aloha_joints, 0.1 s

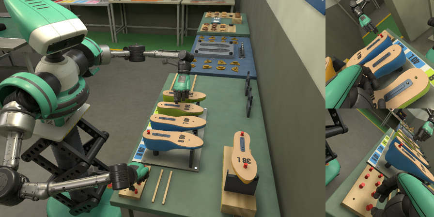R joints 38 62 -30 97 105 -81 -71, 450 -264 68, 0 8 -100, 0 100 8, 16, tips 16 31 125, 24 62 125, 6 62 126, -10 40 66, -22 39 59. L joints 79 50 -63 83 109 -83 -61, 529 196 154, -1 0 -100, 1 100 0, 13, tips 17 -27 107, 17 -66 108, 6 -43 74, -10 -40 66, -22 -39 59. Torso joints 233. Base. Camera 705 -805 802, -21 80 -56, 97 23 -3
[1.373, 0.881, -1.093, 1.453, 1.898, -1.448, -1.065, 0.13, 0.017, -0.027, 0.107, 0.017, -0.066, 0.108, 0.006, -0.043, 0.074, -0.010, -0.040, 0.066, -0.022, -0.039, 0.059, 0.659, 1.077, -0.520, 1.694, 1.837, -1.418, -1.236, 0.16, 0.016, 0.031, 0.125, 0.024, 0.062, 0.125, 0.006, 0.062, 0.126, -0.010, 0.040, 0.066, -0.022, 0.039, 0.059, 0.233, 0.000, 0.000, 0.000]

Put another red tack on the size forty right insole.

[1.374, 0.881, -1.093, 1.454, 1.898, -1.448, -1.064, 0.13, 0.017, -0.027, 0.107, 0.017, -0.066, 0.108, 0.006, -0.043, 0.074, -0.010, -0.040, 0.066, -0.021, -0.039, 0.059, 0.652, 1.075, -0.523, 1.696, 1.828, -1.409, -1.238, 0.17, 0.015, 0.031, 0.125, 0.024, 0.062, 0.125, 0.006, 0.062, 0.126, -0.010, 0.040, 0.066, -0.021, 0.039, 0.059, 0.234, 0.000, 0.000, 0.000]
